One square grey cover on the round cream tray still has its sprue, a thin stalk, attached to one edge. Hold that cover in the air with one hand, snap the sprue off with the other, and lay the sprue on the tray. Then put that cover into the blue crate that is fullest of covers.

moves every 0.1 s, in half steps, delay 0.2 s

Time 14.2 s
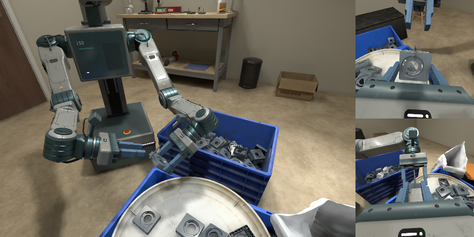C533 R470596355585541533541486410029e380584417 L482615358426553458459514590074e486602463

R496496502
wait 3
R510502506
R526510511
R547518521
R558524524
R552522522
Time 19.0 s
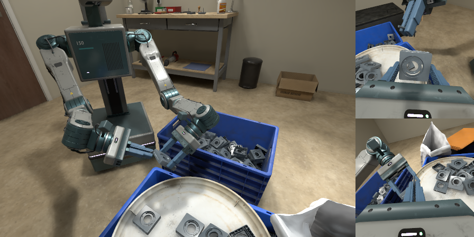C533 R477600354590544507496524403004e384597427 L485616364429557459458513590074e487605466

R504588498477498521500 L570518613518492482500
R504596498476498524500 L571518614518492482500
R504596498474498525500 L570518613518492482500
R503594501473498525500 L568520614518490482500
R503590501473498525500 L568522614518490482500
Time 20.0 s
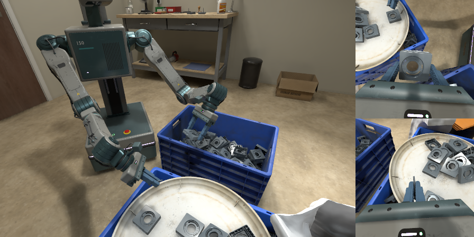C533 R479638354571569490497488401004e389601434 L516626412455583467447504585074e508618504

R508578503485498515500 L570528613518490482500
R509572500491500509500 L570528613518490482500
R508558498 L569530611518492482500
R506544499 L570532613517492480500
R504526498498500501500 L570532613517490480500
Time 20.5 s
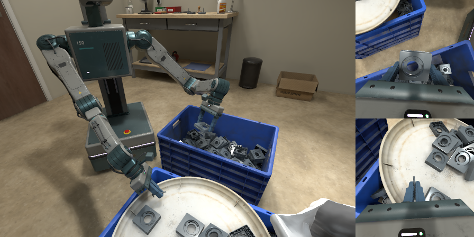C533 R481655354563575482501476403004e391599435 L531633436469592476441501581074e520614528

R500514500498500501520 L570532613517490480500
R498506501 L569532611518490482500
L569534611518490482500
L565532608518490482500
L562530603516492483500
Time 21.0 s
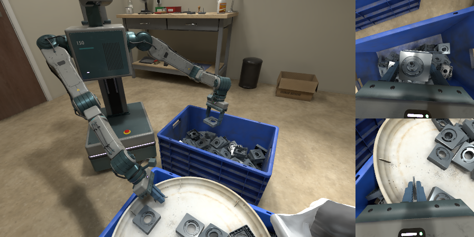C533 R482661354562576481501475403019e392594432 L546641460483598486436500577074e529600552

L550522582513494486500
L535516559508496489500
L519506533
hold
hold
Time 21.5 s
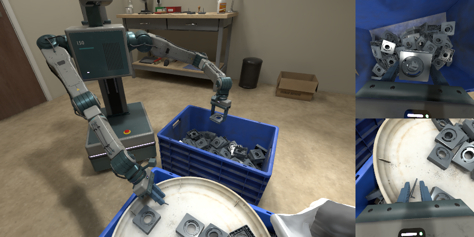C533 R482661354562576481501475403024e392593431 L558647478494600495432500573074e535582567

hold
L498498501
hold
R496490500499500498505 L499506498501500502500
R493482495 L500518496499500503500
R485468488500500500520 L501546488497500508500
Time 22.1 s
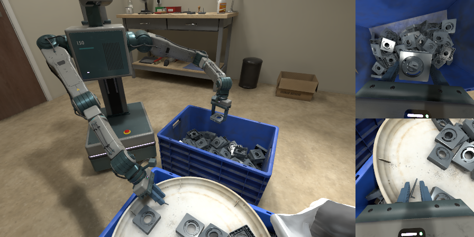C533 R482661354562576481501475403024e392593431 L558647479495600495432500573074e536579568

R478448480 L502576478495498512500
R472430476500500500516 L502606470494500514500
R468420478 L502622465493500517500
R464416483502500499515 L502628465493500517500
R463416485 L503630467495500516500
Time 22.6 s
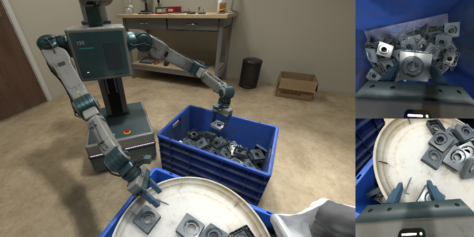C533 R478652350562576481501475403060e390597432 L559662475487599493432496573074e529596562

R466428491500500500505 L501630472496500513500
R473444496 L499626480496500509500
R482464500 L499612489
R491480500 L500590496
L500564500
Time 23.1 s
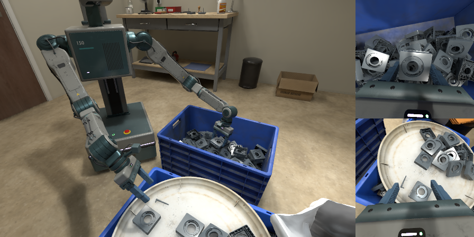C533 R471637347563576481501475403080e388601434 L559690469475596489432491573074e518616545

L500540500
L501520502
L500506500500500500500
hold
hold
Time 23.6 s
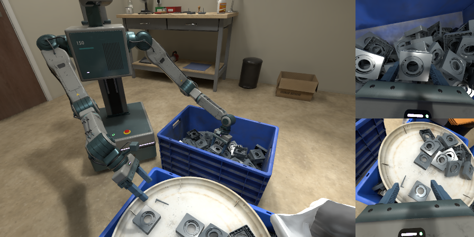C533 R471636347562576481501475403080e388601434 L560702469476596488432492573074e513620537

hold
hold
hold
L500496500
R500496500
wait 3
